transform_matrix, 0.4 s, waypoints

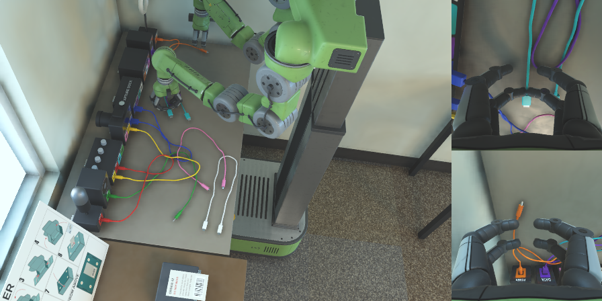R 380 -392 74, 0 0 -100, 0 100 0, 20, tips 18 -18 131, 18 18 131, -18 18 130, -18 -18 130. L 462 -56 20, 0 0 -100, -90 -45 0, 38, tips 19 23 142, 18 -31 146, -18 -7 132, -18 8 132. Base. Camera 206 1019 1337, 0 -57 -82, -99 -11 8
right matrix: -1.000 -0.005 0.005 0.380 -0.005 1.000 -0.002 -0.392 -0.005 -0.002 -1.000 0.074; gripper: 0.020; thumb: 0.018 -0.018 0.131; index: 0.018 0.018 0.131; middle: -0.018 0.018 0.130; ring: -0.018 -0.018 0.130
left matrix: 0.445 -0.895 -0.004 0.462 -0.895 -0.445 -0.002 -0.056 0.000 0.005 -1.000 0.020; gripper: 0.038; thumb: 0.019 0.023 0.142; index: 0.018 -0.031 0.146; middle: -0.018 -0.007 0.132; ring: -0.018 0.008 0.132
base: 0.000 0.000 0.000

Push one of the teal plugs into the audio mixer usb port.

right matrix: -1.000 -0.005 0.005 0.380 -0.005 1.000 -0.003 -0.392 -0.005 -0.003 -1.000 0.074; gripper: 0.021; thumb: 0.018 -0.018 0.130; index: 0.018 0.019 0.130; ring: -0.018 -0.019 0.130
left matrix: 0.571 -0.821 0.000 0.462 -0.821 -0.571 -0.003 -0.058 0.002 0.002 -1.000 0.080; middle: -0.018 0.001 0.128; ring: -0.018 0.000 0.127
